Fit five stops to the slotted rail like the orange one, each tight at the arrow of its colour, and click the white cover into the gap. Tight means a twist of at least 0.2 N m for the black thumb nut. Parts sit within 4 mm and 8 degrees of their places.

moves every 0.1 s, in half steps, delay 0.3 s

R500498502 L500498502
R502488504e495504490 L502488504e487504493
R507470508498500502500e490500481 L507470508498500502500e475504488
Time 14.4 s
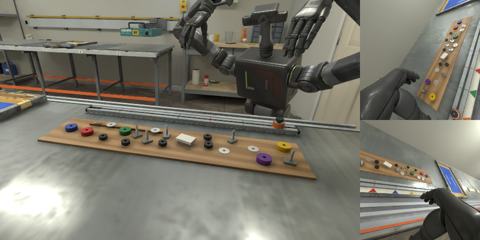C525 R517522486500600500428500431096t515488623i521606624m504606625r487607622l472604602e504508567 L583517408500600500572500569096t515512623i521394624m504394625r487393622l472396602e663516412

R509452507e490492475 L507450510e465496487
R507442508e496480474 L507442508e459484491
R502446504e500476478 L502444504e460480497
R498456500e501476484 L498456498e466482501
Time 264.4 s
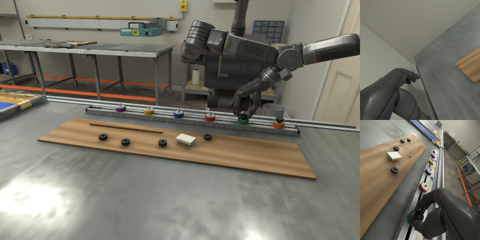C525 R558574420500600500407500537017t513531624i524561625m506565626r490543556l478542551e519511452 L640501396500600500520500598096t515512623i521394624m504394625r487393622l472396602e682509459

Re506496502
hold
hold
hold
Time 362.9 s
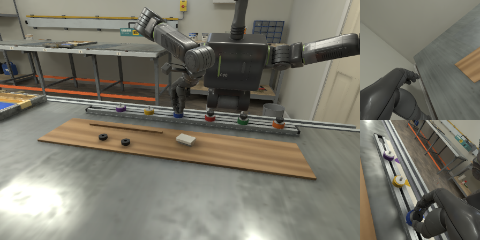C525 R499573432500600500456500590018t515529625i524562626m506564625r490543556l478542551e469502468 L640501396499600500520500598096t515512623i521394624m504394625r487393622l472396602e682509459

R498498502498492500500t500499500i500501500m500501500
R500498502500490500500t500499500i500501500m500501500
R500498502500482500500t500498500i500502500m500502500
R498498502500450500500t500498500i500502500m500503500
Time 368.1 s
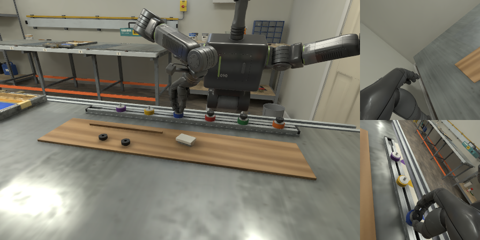C525 R499573432499600500454500589018t515530624i524563626m506563625r490542556l478542551e469503468 L640501396500600500520500598096t515512623i521394624m504394625r487393622l472396602e682509459

Rt502508498i499494498m500498499
R498498500500496500500t501503500i500498500m500499500
R498498502500492500500t500500499i500501500m500501500
R498498502500490500500t500499500m500501500
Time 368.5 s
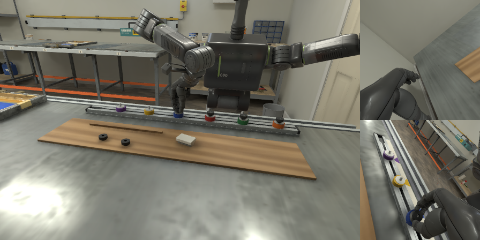C525 R499573432500600500456500590019t515530624i524564626m506563625r490543556l478542551e469503468 L640501396499600500520500598096t515512623i521394624m504394625r487393622l472396602e682510459

R498498502500484500500t500499500i500502500m500502500
R498498502500452500500t500498500i500502500m500503500
R500498502500416498500t500495500i500506500m500505500r500499501l500499501e504484506
R500498502500396500500t500496500i500504500r500500503l501497503
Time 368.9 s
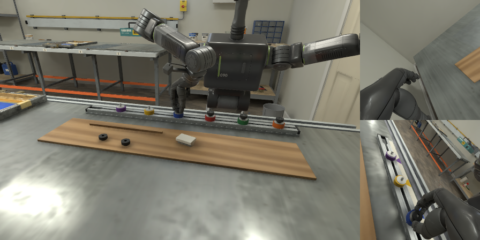C525 R499573432500600500451500587022t515528624i524565626m506565625r490543556l478542551e469503468 L640501396499600500520500598096t515512623i521394624m504394625r487393622l472396602e682510459

R498498502500390500500t500498500r500499504l501497504
R498498502500388500500i500500499r500499503l501499505e472484530
R498498502500390500500r500498506l500500503
R498498504500390500500l500500502
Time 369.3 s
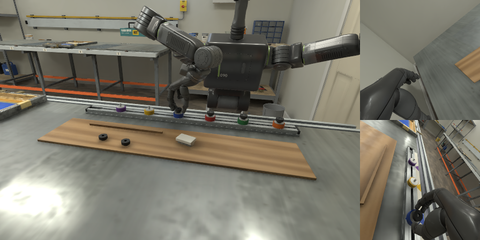C525 R499573432500600500411500545031t515524624i524570626m506569625r490542558l478540553e468500471 L640501396499600500520500598096t515512623i521394624m504394625r487393622l472396602e682510459

R500498504500390500500r500499505l500500502e442500557
R500498502498390500500r500500502
R498498502498392500500l501500502
R498498502500392500500r500500501e424536586
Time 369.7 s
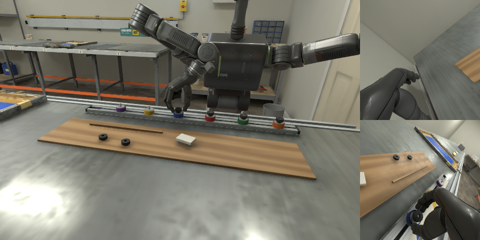C525 R499573432500600501405500469031t515524624i524570625m506570625r490540564l478539557e458498480 L640501396499600500520500598096t515512623i521394624m504394625r487393622l472396602e682509459

R498498502500390500500
R498498502500394498500l500500501e437546593
R496498502500398498500
R496498502500406498500
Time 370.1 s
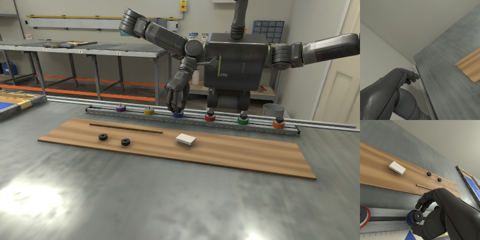C525 R500573432499600501453500411031t515524624i524570625m506570625r490540566l479539559e444505496 L640502396499600500520500598096t515512623i521394624m504394625r487393622l472396602e682510459

R496500502500414498500
R498498500500424498500
R498496498498454498500
Re498498506
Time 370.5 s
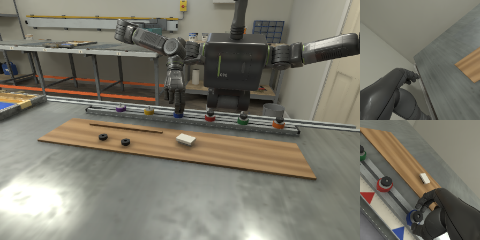C525 R499573433499600500521501402031t515524624i524570625m506570625r490540566l478539560e436513510 L640501396500600500520500598096t515512623i521394624m504394625r487393622l472396602e682510459

R500498502500498498500
hold
hold
Rt500501500
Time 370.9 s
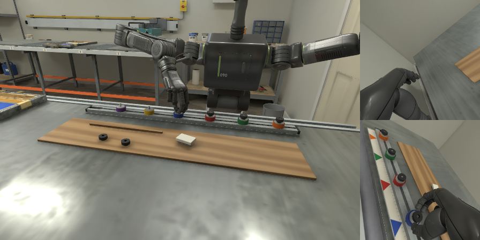C525 R499573432500600499547500412031t515524624i524570625m506570625r490540566l478539560e435514512 L640501396500600500520500598096t515512623i521394624m504394625r487393622l472396602e682510459

R498498502500504500500t500505500i500496500m500495500
R496500502500508500500
R496498502500510500500t500505500i500496500m500495500
R498498502500510500500t500505500i500496500m500495500
R500498502500514502500t500499500i500496500m500495500
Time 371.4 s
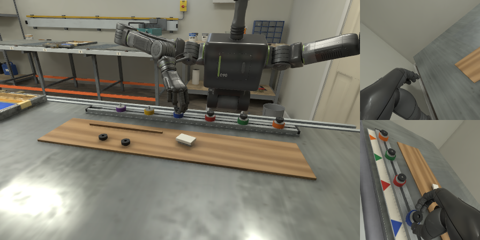C525 R499573432500600500546500411026t515526624i524568625m506567625r490540566l478539560e435514512 L640501396500600500520500598096t515512623i521394624m504394625r487393622l472396602e682510459

R502498502500522500500t500501500i499500500m500499500
R502500502500544500500t501507498i499498499m500498498r500500499l500500499e503506482
R500500502500568500500t502514496i499497499m500497498r500500497l501500497e503520466
R500500502500588500500t502512497e514512443
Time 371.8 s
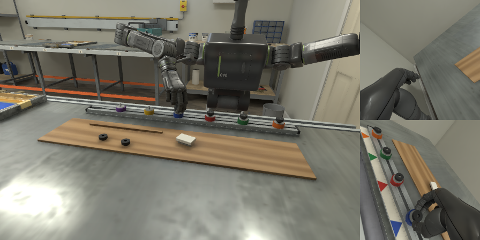C525 R499573432500600500538500407021t515528625i524564625m506563626r490540566l478539560e435513511 L640501396500600500520500598096t515512623i521394624m504394625r487393622l472396602e682510459

R502498500500600500500t502511497i499495499m500496499r500500497
R502498500500606500500t502512497i499494498m500495498r500500497l501501498
R502498500500608502500i499493498m500494498l501500498e564456399
R500498500500610502500t503513496r500500497l500500498e575452402
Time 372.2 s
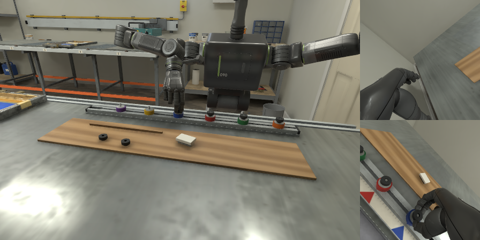C525 R499573433501600500489501401018t514531624i524565625m506563625r490540564l479539557e438515501 L640501396500600500520500598096t515512623i521394624m504394625r487393622l472396602e682510459

R500498500500608502500t504513496r500500497l500500498
R500498500500610502500l500500498e582462421
R500498502502610502500r500501497l500501498e585450437
R500498502502610502500e578456450
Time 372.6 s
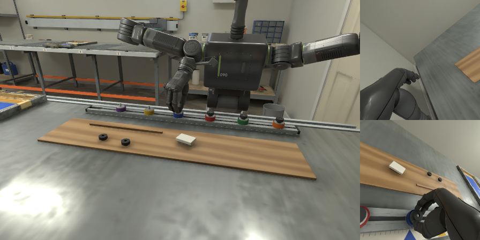C525 R499573432501600500424500435018t513531624i524564625m506563625r490540561l479540555e451507483 L640501396500600500520500598096t515512623i521394624m504394625r487393622l472396602e682509459

R500498502500608500500e563474461
R498498502500608500500r500501499l500501499
R498498500500608500500e530506474
R498498500502610498500
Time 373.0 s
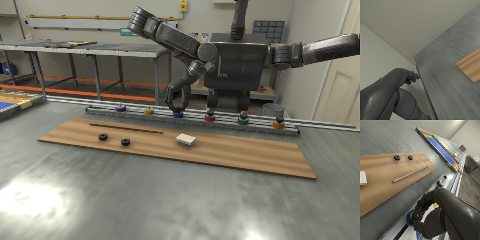C525 R499573432500600500400500506018t514531624i524565625m506563625r490541558l479541552e466499472 L640501396499600500520500598096t515512623i521394624m504394625r487393622l472396602e682510459

R498498502500608498500r499501499
R498498502500586498500
R498498502500546500500
hold
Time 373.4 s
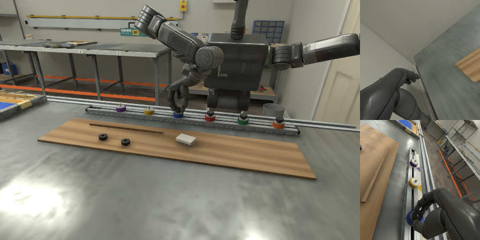C525 R499573432500600500431500573018t514531624i524565625m506563625r490542557l478541551e470502468 L640501396499600500520500598096t515512623i521394624m504394625r487393622l472396602e682509459

R498498502500502498500t504511497i499495498m500496498r500501499
Rt504508498i499496499m500497499
Rt503506499i499497499m500498499
R498498502500496500500t500502500i500499500m500499500
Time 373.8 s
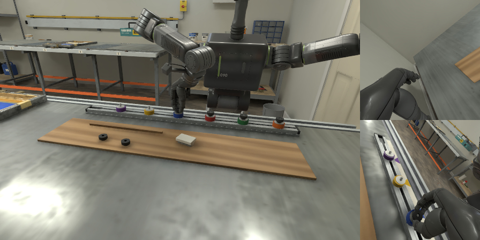C525 R499573432499600500456500590018t514531624i524565625m506563625r490542556l478541551e469503468 L640501396499600500520500598096t515512623i521394624m504394625r487393622l472396602e682510459

R498498502500492500500t499500500i501500500m500501500r500499500
R498498502500490500500t499499500i500501500
R498498502500484500500t500499500i500502500m500502500
R500498502500450500500t500498500i500503500m500503500e508490499
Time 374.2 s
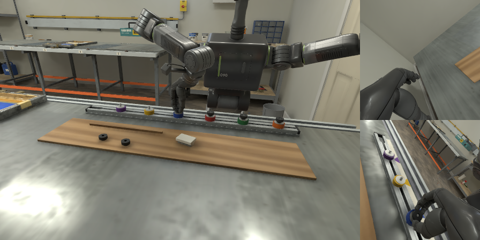C525 R499573432500600500454500589020t515529624i524565625m506563625r490543556l478541551e469503468 L640501396499600500520500598096t515512623i521394624m504394625r487393622l472396602e682509459

R500498502500414500500t500497499i500503500m500504500
R500498502500394500500i500501500
R498498502500390500500t500498500m500501500e486482521
R498498502498390500500m500501500r500500503l500499502
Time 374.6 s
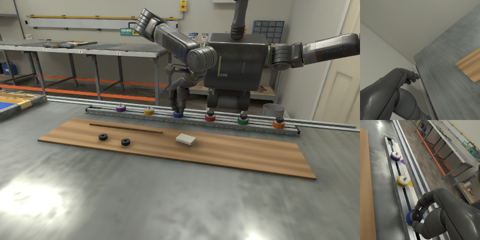C525 R499573432500600500434500575024t514528624i524568625m506566625r490542556l478541551e470501469 L640501396500600500520500598096t515512623i521394624m504394625r487393622l472396602e682509459

R498498502500392500500t501499501m500501500r500499504l500499503
R500498502500392500500i500501500r500499507e453492546
R498498502500392500500t501499500l501499505
R498498504500392500500r500499504
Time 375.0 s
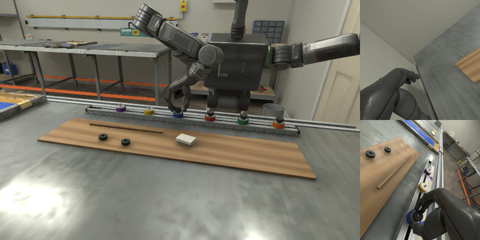C525 R499573432500600500400500507028t514525624i524569625m506568625r490542558l478541552e464498474 L640502396499600500520500598096t515512623i521394624m504394625r487393622l472396602e682509459

R498498504500392500500r500500502l501499504e426522578
R498498502500392500500r500500502l500500502
R498498502500390498500e425544596
R498498502500392498500l500500501
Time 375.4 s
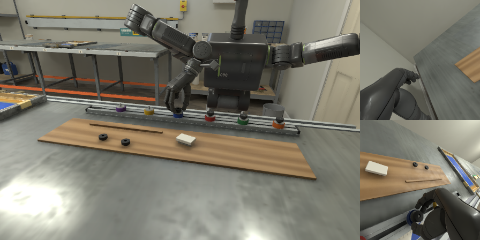C525 R499573432500600501423500436030t515524624i524569625m506569625r490540564l479540558e452500487 L640501396499600500520500598096t515512623i521394624m504394625r487393622l472396602e682509459

R498498504498398498500
R496498502498408498500e465542565
R496498500500416498500
R498498500500426498500
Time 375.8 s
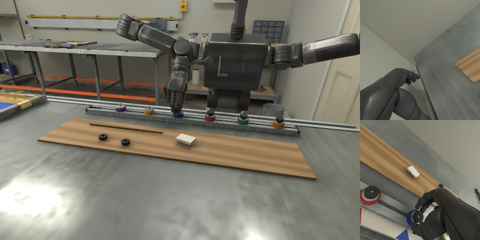C525 R500573432499600501480501402030t515524624i524569625m506569625r490540566l478539559e441507501 L640501396499600500520500598096t515512623i521394624m504394625r487393622l472396602e682509459

R498498500500452498500
R498498500498480498500
hold
hold
